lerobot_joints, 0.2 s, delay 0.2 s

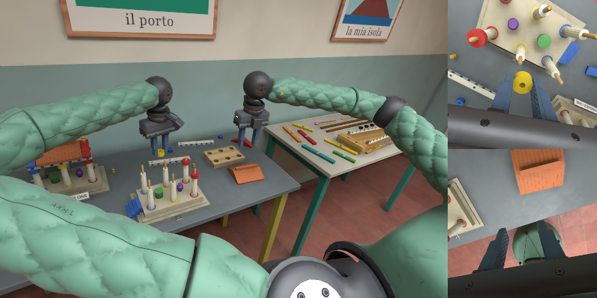R joints 96 18 -82 105 -83 97 -102, 657 124 211, 0 0 -100, 18 -98 0, 42. L joints 121 69 -115 115 100 -89 73, 668 427 182, 0 0 -100, -50 87 0, 25. Torso joints 470. Camera -58 411 651, 82 -23 -53, -21 -97 9
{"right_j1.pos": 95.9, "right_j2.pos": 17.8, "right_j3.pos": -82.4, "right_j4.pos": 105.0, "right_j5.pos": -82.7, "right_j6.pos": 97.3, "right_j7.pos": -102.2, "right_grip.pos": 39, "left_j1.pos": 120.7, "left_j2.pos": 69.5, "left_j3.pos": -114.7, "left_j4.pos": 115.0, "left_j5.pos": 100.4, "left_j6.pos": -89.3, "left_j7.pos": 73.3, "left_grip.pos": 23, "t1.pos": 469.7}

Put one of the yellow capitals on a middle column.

{"right_j1.pos": 95.9, "right_j2.pos": 17.8, "right_j3.pos": -82.4, "right_j4.pos": 104.9, "right_j5.pos": -82.7, "right_j6.pos": 97.4, "right_j7.pos": -102.2, "right_grip.pos": 39, "left_j1.pos": 120.9, "left_j2.pos": 69.4, "left_j3.pos": -115.2, "left_j4.pos": 117.0, "left_j5.pos": 100.6, "left_j6.pos": -88.8, "left_j7.pos": 75.3, "left_grip.pos": 0, "t1.pos": 469.4}
